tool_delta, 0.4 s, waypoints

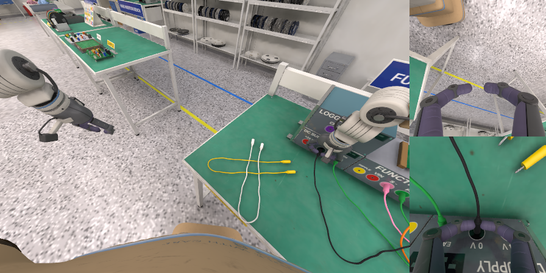R 475 488 316, 24 94 24, -71 1 70, 6, tips 0 -12 130, 0 11 130. L -334 341 307, 6 96 29, -98 0 20, 19, tips 0 18 130, 0 -17 130. Base. Camera 1384, 0 76 64, 100 0 0

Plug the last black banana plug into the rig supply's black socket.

R489500503500499501494t500518488i500472478 L500500500500500500499t500500500i500500500 B500500500
